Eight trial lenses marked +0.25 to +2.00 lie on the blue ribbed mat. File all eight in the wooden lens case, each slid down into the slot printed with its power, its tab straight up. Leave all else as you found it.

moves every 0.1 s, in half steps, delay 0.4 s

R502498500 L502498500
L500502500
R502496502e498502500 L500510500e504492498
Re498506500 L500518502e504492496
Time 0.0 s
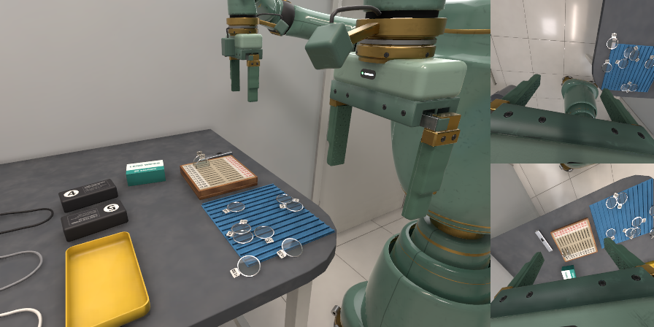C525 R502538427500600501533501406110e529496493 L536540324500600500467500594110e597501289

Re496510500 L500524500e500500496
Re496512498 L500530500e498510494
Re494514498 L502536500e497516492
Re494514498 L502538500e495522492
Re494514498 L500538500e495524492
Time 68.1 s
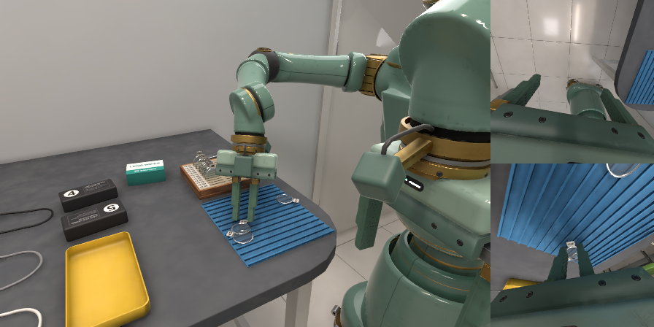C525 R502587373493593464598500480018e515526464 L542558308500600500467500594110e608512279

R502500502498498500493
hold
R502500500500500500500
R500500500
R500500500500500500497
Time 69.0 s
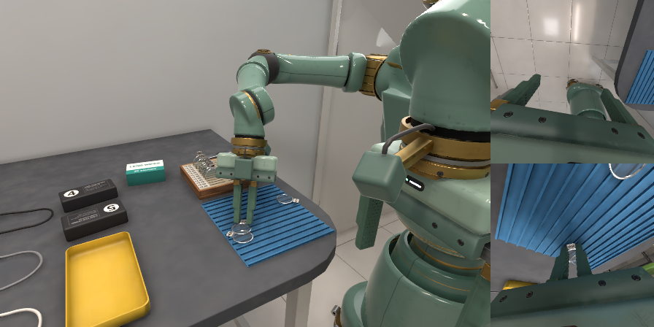C525 R503588373493593463598500480013e515527465 L542558308500600500467500594110e608512279

R500472530508482505500
R501494540513474507500
R499508532508480503500
R499514514
R500512504
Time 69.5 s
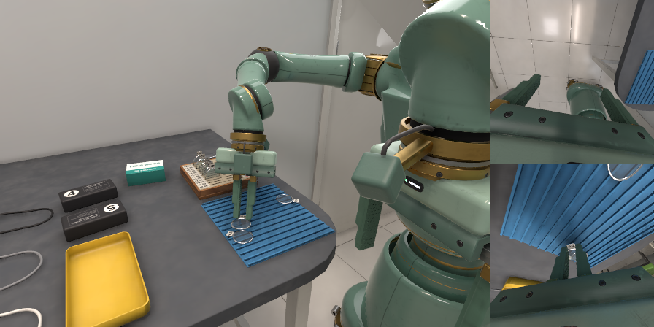C525 R502585374494593465599500483013e515525465 L542558307500600500467500594110e608512279

hold
hold
R502500502
hold
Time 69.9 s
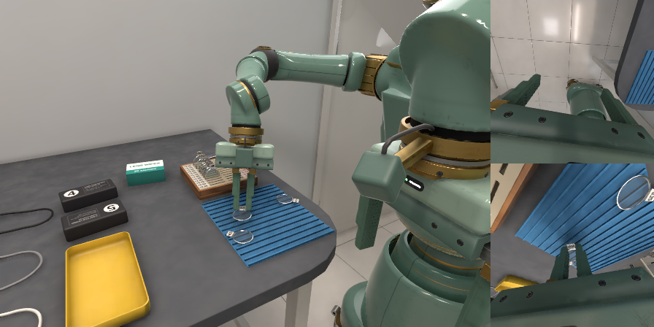C525 R502586380495595469600503496013e515526469 L542558308500600500467500594110e608512279

hold
R500504500
R500510502
R502510502
hold
R502500500
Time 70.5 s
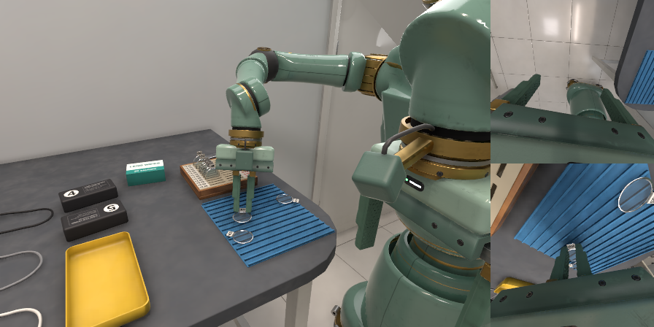C525 R502587380495595469600503496013e515526469 L542558308500600500467500594110e608512279

hold
R500500500
hold
R500500500500500502505
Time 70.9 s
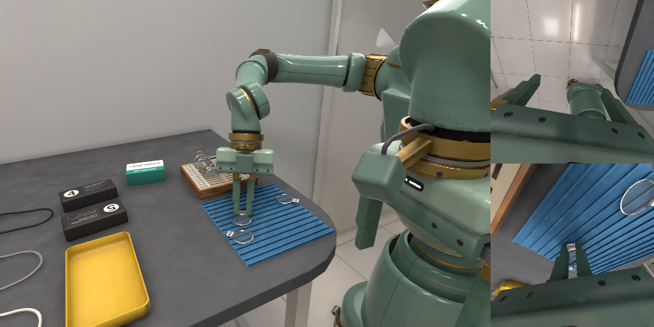C525 R502588380495595469600503496013e515527469 L542558308500600500467500594110e608512279

hold
hold
hold
hold
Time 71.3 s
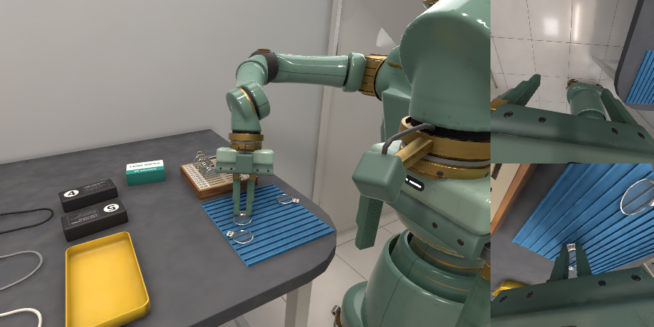C525 R502588380495595469600503496013e515527469 L542558308500600500467500594110e608512279

hold
R502478498500490500504
R502458496498476498500
R499450484496448498500
R498460474494424496500
R495472466494412494500
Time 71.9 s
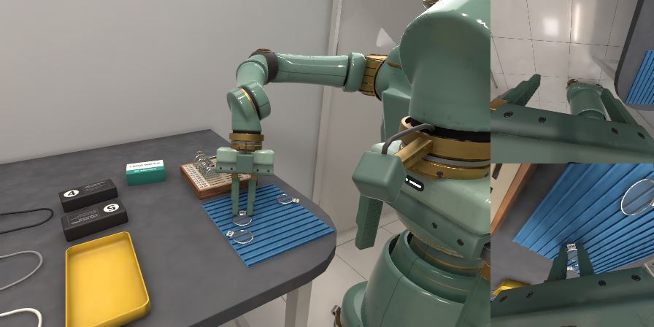C525 R502588380495595469600504496021e515527469 L542558308500600500467500594110e608512279

R495482464494410494500
R495494462496410494500
R493504462498412494500
R491514463498424494500
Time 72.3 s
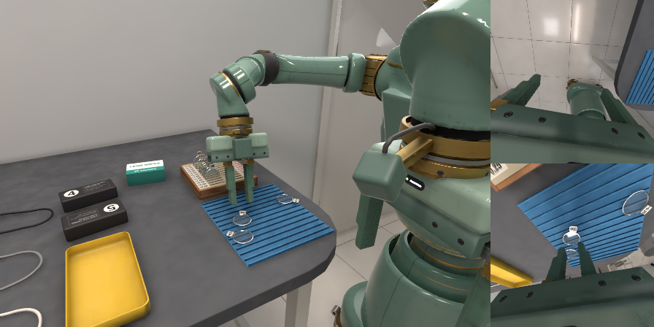C525 R502579376511594467593502538022e515527466 L542558308500600500467500594110e608512279

R493522466498442496500
R496524478500468500500
R499522490
R498514496e509514483
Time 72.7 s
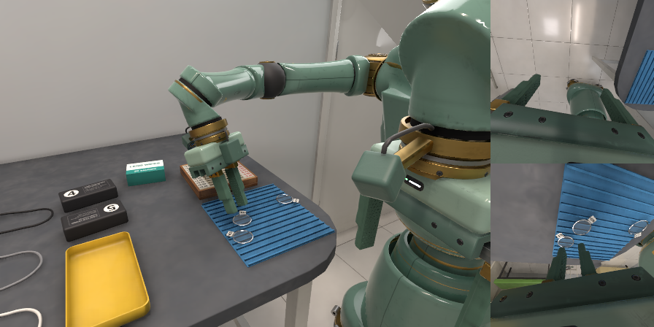C525 R500578368535591479551500586022e517532446 L542558308500600500467500594110e608512279

Re503512492
R500500500500500500500
R500500500
hold
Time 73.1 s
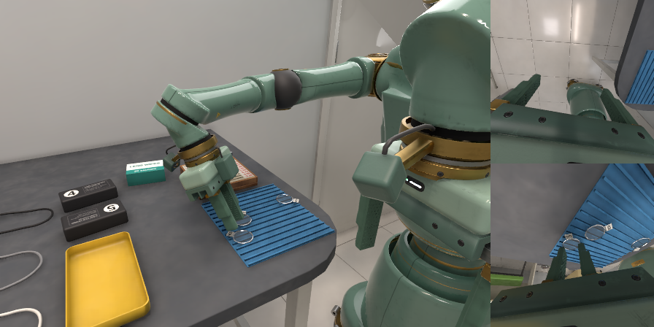C525 R499583364540591487532500595022e524534427 L542558308500600500467500594110e608512279

hold
R500508502500502500496
R500518502
R500520500
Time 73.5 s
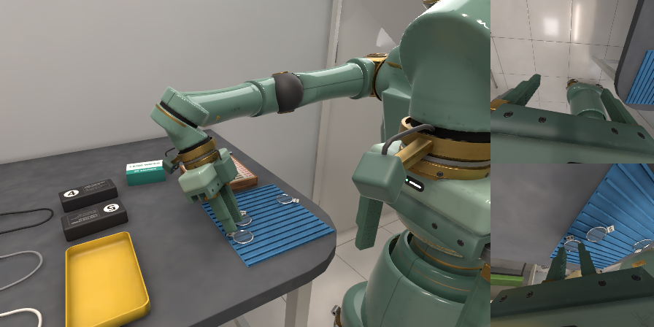C525 R499583364540590486532500595022e525536426 L542558307500600500467500594110e608512279

R502514500
R502508500
R500504502
hold
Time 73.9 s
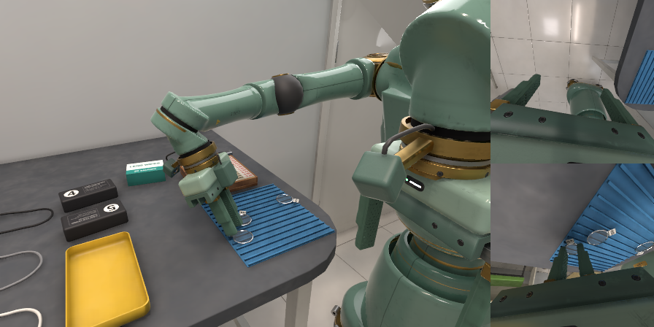C525 R499586364540590486533500594018e525537426 L542558308500600500467500594110e608512279

hold
R500502500502500502493
hold
R500502500500500500500
hold
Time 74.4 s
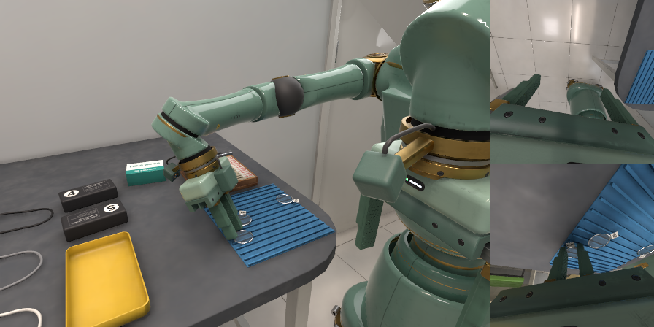C525 R499587364540590486533500595018e525538426 L542558307500600500467500594110e608512279

R502502502500500500497
hold
hold
R500502500
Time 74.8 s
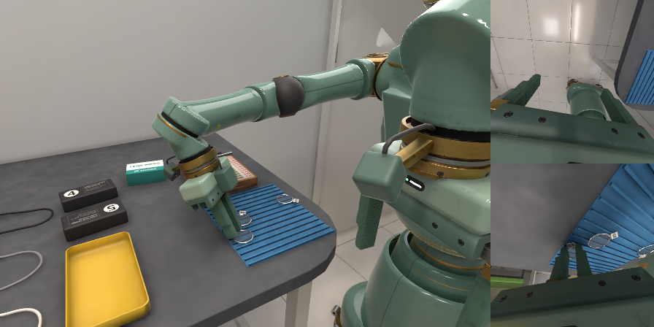C525 R499587364540591487533500594013e525538425 L542558308500600500467500594110e608512279

hold
hold
R500482506500502502500
R497462512503504508500
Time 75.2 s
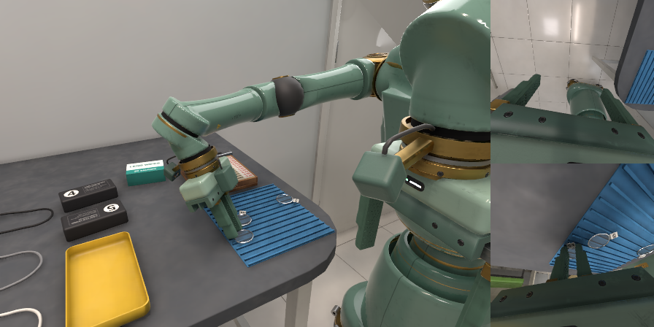C525 R499587364540591487533499594013e525538426 L542558308500600500467500594110e608512279

R492450527510512523500
R491454539515520537500
R490458549520524545500
R488464555528528554500
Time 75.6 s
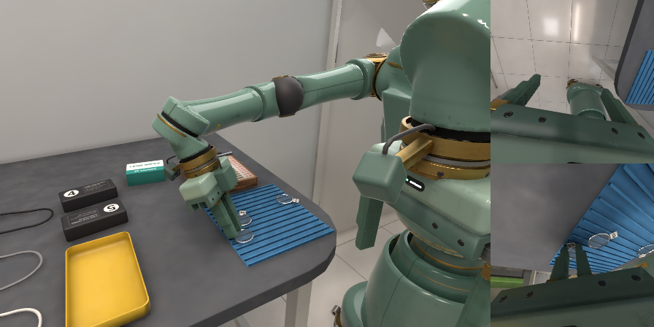C525 R499587364540591487533499594013e524538427 L542558307500600500467500594110e608512279

R485470559539534561500
R483476564545538563500
R481482566549538560500
R481486568555538556500
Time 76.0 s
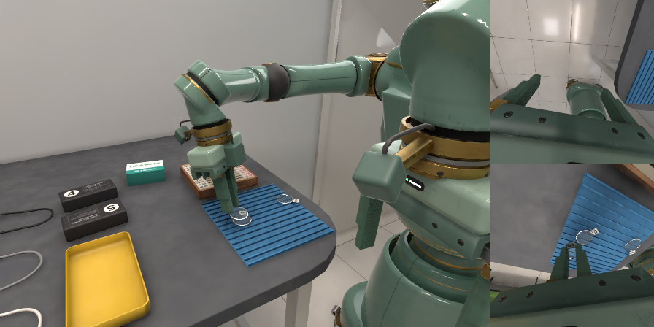C525 R497577371515599493545500589013e518532442 L542558308500600500467500594110e608512279

R479490570558538554500
R478492574562536549500
R476496576562536545500
R477498570553530536500
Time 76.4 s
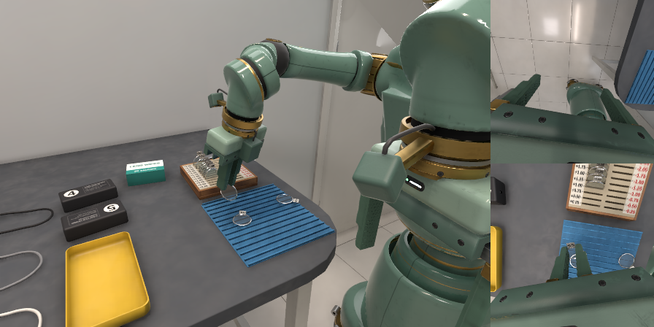C525 R493573385473593524567500575013e519518444 L542558308500600500467500594110e608512279

R482504558540522523500
R491508539523512512500
R496510522
R499508510
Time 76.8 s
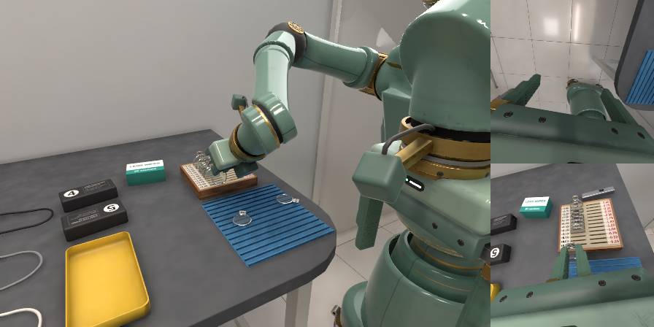C525 R488572400456560567584500554013e526511429 L542558307500600500467500594110e608512279

hold
hold
hold
R500500502504500502500
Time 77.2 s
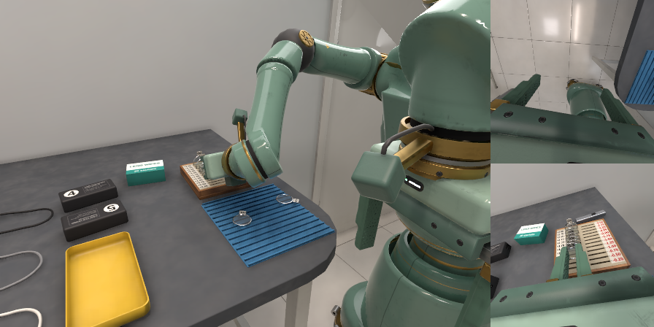C525 R485574409458541581589501546013e528514424 L542558307500600500467500594110e608512279

R500504502506500504500
R500508502
R500508502
hold
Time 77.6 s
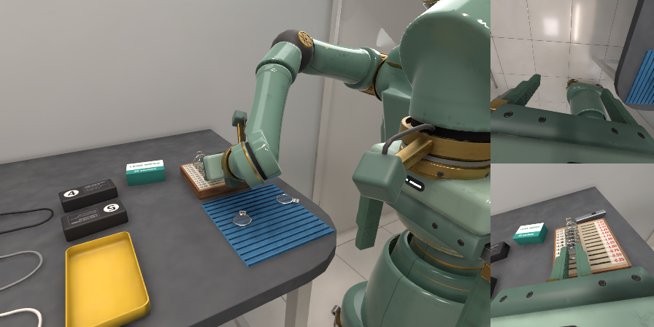C525 R485574410458541581589501546013e528514424 L542558307500600500467500594110e608512279

hold
hold
R502506500
R502512500
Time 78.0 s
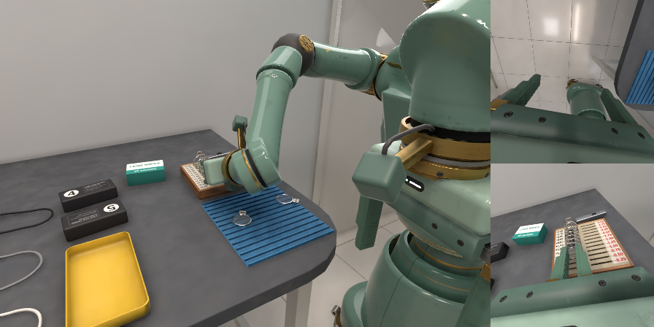C525 R485576410457538582589501546013e528516423 L542558307500600500467500594110e608512279

R500516500
R500512500
hold
R502502502
hold
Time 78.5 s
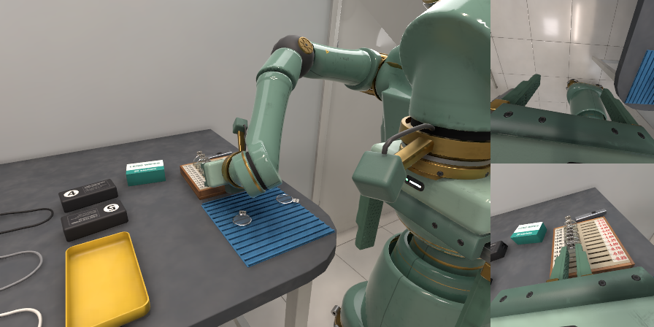C525 R485577410457538582589501546013e528517423 L542558308500600500467500594110e608512279

hold
R502502500500500500509
hold
R500500502
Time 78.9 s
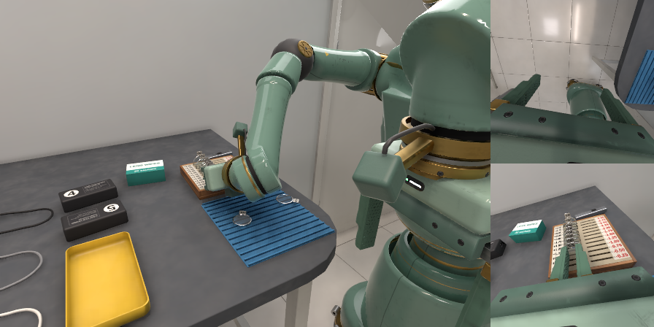C525 R485579410457538582589501546013e528519423 L542558308500600500467500594110e608512279

hold
hold
hold
R509484485490504495500
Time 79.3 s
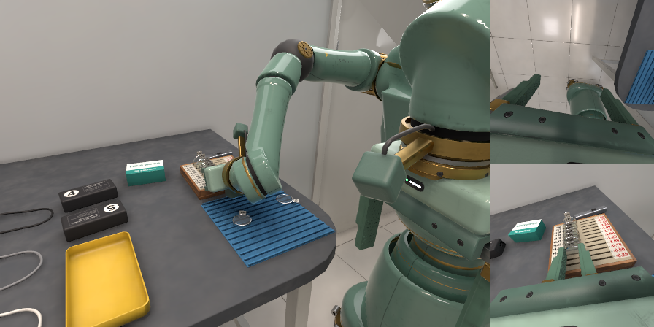C525 R485579410457538582589501546022e528519422 L542558307500600500467500594110e608512279

R516472473475510488500
R525470458448518478500
R530480449426526472500
R530486447413530471500
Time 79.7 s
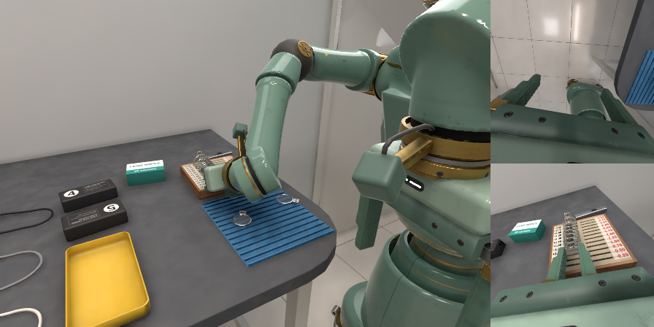C525 R485579410458539582589501545022e528519423 L542558307500600500467500594110e608512279

R528494448410530473500
R526500450406530479500
R526506452406530483500
R526510454407530489500
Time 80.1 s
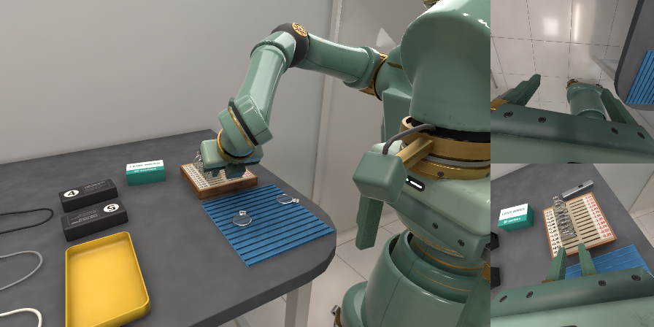C525 R490574400478574563595501531022e526511429 L542558307500600500467500594110e608512279

R527516456407530495500
R525522460420526500500
R523526466438518501500
R518526475464510501500
